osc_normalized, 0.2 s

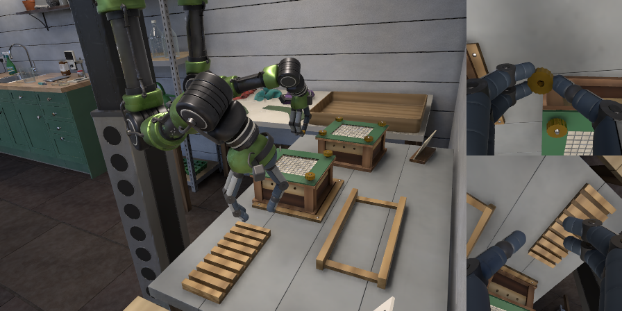R 405 -399 200, 0 1 -100, -88 -48 0, 39, tips 0 -29 145, 12 28 146, -12 28 146. L 411 246 119, 0 -1 -100, 39 92 -1, 17, tips 0 16 143, 12 -18 146, -12 -19 146. Base. Camera 564 -938 565, -31 86 -40, 95 30 -10

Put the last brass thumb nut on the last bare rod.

[0.000, 0.000, 0.000, 0.000, 0.000, 0.000, 0.38, 0.000, 0.000, 0.000, 0.000, 0.000, 0.000, 0.000, 0.000, 0.000, -0.076, -0.294, 0.132, -0.007, 0.016, -0.338, 0.97, 0.000, 0.000, 0.000, 0.000, 0.000, 0.000, 0.000, 0.000, 0.000, 0.000, 0.000, 0.000]
